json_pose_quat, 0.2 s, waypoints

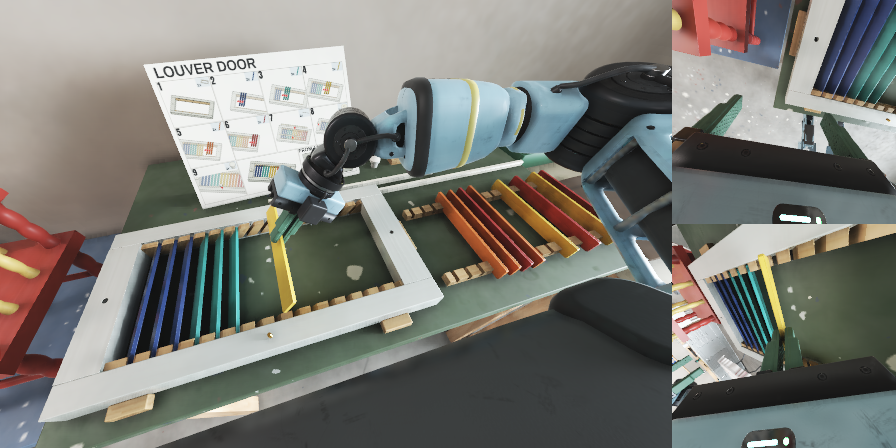R 463 10 931, -6 62 -78, 0 -78 -62, 5. L 341 351 1028, 0 0 -100, 0 -100 0, 110. Base. Camera 204 -21 1257, 61 -18 -77, -28 -96 0
{"right": {"position": [0.463, 0.010, 0.931], "rotation": [0.328, -0.944, -0.010, 0.030], "gripper": 0.005}, "left": {"position": [0.341, 0.351, 1.028], "rotation": [0.000, -1.000, -0.001, 0.000], "gripper": 0.110}, "base": [0.000, 0.000, 0.000]}

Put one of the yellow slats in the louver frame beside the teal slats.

{"right": {"position": [0.464, 0.035, 0.920], "rotation": [0.340, -0.940, -0.011, 0.028], "gripper": 0.000}, "left": {"position": [0.341, 0.351, 1.029]}}
